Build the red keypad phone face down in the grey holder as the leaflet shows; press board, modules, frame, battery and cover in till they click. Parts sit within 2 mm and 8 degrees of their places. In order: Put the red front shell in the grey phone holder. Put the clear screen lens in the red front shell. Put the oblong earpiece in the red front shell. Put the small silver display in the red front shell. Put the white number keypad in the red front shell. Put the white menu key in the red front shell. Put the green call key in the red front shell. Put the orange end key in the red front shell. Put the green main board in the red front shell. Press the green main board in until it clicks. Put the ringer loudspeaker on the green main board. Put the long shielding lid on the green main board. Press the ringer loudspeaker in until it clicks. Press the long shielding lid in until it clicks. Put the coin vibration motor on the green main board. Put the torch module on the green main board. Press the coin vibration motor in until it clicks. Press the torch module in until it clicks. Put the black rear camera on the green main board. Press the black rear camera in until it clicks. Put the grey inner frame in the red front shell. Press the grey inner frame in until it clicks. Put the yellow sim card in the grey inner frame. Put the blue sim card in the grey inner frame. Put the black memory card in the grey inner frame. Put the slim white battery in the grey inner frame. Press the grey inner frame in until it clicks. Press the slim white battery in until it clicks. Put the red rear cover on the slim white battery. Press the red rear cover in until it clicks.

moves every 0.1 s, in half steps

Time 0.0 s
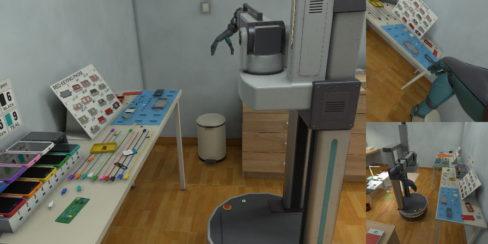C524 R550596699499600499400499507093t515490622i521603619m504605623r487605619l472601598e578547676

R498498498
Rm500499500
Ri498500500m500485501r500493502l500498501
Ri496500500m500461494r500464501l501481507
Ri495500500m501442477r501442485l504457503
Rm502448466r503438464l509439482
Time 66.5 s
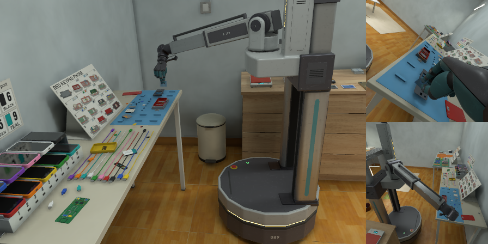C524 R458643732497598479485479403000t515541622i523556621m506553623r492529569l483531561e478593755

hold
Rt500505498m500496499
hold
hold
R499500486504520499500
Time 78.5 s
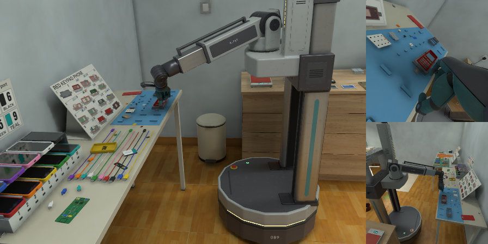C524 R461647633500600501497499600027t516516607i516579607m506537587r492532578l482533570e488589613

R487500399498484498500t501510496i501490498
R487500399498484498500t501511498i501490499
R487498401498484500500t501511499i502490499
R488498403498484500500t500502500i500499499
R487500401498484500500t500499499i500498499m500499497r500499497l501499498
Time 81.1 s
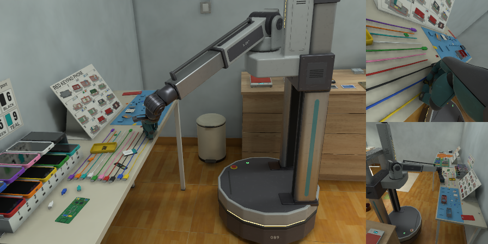C524 R450661565500600500462500593000t517534604i519561604m506536587r492532578l482532570e482603557

R500502500t500502500i500499500
Rt500505499i500496499
hold
Rt500504500i500496499
Ri501496499
Ri501496499
Rt500499499i500499499m500500499r500499499l501500500
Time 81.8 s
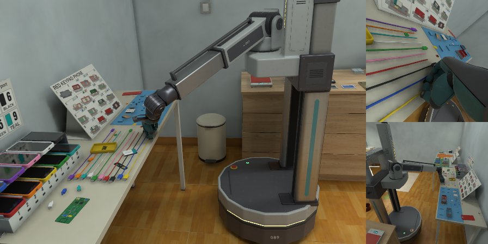C524 R451661565500600500462500593000t517539604i519557603m506536587r492532578l482532570e482603557

Rt500501498i500497498m500498496r500499496l501499497
Rl502499496
Rt501504498i501497498m500498496r500499496
R498498502m500498496r500499496l502500496
R498496502m500498496r500499496l501499496
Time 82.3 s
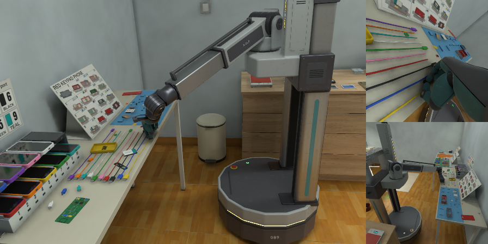C524 R451661565500600500462500593000t518538603i520556603m506534582r492530574l483531566e482603557

Ri500496499m500499496r500499496
R498496502m500499496r500499496l501500497
R500494502t500504498m500499496r500499496
R503490504
R507486505m500500497r500500496l500500498
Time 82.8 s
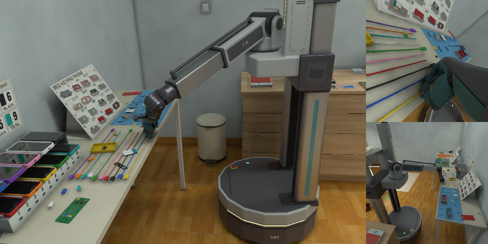C524 R451659565500600500462500593000t518538604i519556604m507532576r492529569l483531561e483601557

R514480508
R520478508
R514486508m500500498r500500497
hold
hold
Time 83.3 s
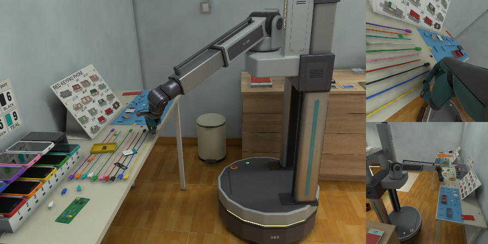C524 R454655567500600500462500593000t518538604i519555604m507533573r492529566l483530559e486598559

hold
R499468506500502500500
R499442516
R502454551500508500500
R504480587500512500500
